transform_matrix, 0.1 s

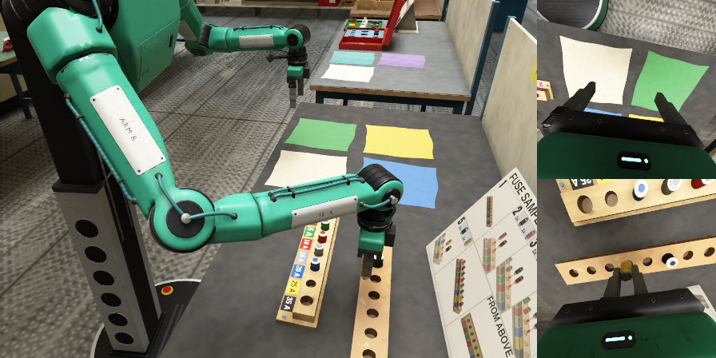R 622 -237 912, 0 1 -100, 15 99 1, 21. L 429 458 1021, 0 0 -100, 16 99 0, 110. Base. Camera 501 -901 1555, -11 84 -54, 99 12 -3
right matrix: -0.989 0.150 0.002 0.622 0.150 0.989 0.006 -0.237 -0.001 0.006 -1.000 0.912; gripper: 0.021
left matrix: -0.987 0.159 0.005 0.429 0.159 0.987 -0.001 0.458 -0.005 -0.001 -1.000 1.021; gripper: 0.110
base: 0.000 0.000 0.000

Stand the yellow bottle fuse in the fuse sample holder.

right matrix: -0.989 0.151 -0.002 0.586 0.151 0.989 0.007 -0.234 0.003 0.006 -1.000 0.915; gripper: 0.016
left matrix: -0.987 0.159 0.005 0.428 0.159 0.987 -0.001 0.458 -0.005 0.000 -1.000 1.022
